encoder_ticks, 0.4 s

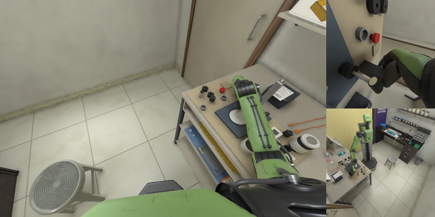R joints 17 36 89 -55 -41, 592 -513 78, 22 -85 -47, 93 33 -17, 32, tips 15 22 125, 24 70 126, 6 67 126, -10 40 66. Torso joints 698. Base. Camera 122 -8 603, 57 -6 -82, -11 -99 0
2239,2454,3062,1424,1581,32,15,22,125,24,70,126,6,67,126,-10,40,66,698,0,0,2048

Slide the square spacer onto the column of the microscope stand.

2239,2454,3062,1424,1581,14,16,38,121,23,62,124,6,61,123,-10,40,64,698,0,0,2048
